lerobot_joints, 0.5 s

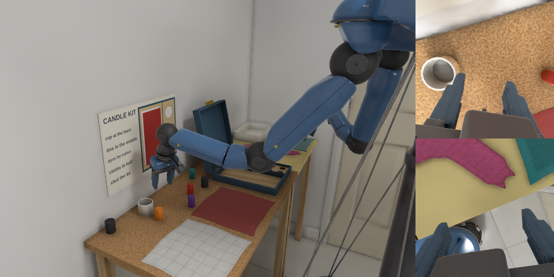R joints 35 5 118 9 -110 -31, 427 -419 133, 26 0 -97, 0 -100 0, 94. L joints 24 31 73 11 -91 -36, 635 411 105, 29 -8 -95, -24 -97 1, 51. Torso joints 683. Base. Camera -150 1036 626, 63 -71 -33, -75 -66 0
{"right_j1.pos": 34.9, "right_j2.pos": 4.7, "right_j3.pos": 118.0, "right_j4.pos": 8.9, "right_j5.pos": -110.1, "right_j6.pos": -30.8, "right_grip.pos": 100, "left_j1.pos": 23.6, "left_j2.pos": 31.1, "left_j3.pos": 73.1, "left_j4.pos": 10.9, "left_j5.pos": -90.7, "left_j6.pos": -35.9, "left_grip.pos": 54, "t1.pos": 683.3, "forward.pos": 0.0, "left.pos": 0.0, "turn_left.pos": 0.0}

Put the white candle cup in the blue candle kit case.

{"right_j1.pos": 34.9, "right_j2.pos": 4.6, "right_j3.pos": 118.0, "right_j4.pos": 8.9, "right_j5.pos": -110.1, "right_j6.pos": -30.8, "right_grip.pos": 100, "left_j1.pos": 26.4, "left_j2.pos": 39.0, "left_j3.pos": 56.3, "left_j4.pos": 4.4, "left_j5.pos": -85.4, "left_j6.pos": -22.7, "left_grip.pos": 81, "t1.pos": 683.3, "forward.pos": 0.0, "left.pos": 0.1, "turn_left.pos": 0.0}
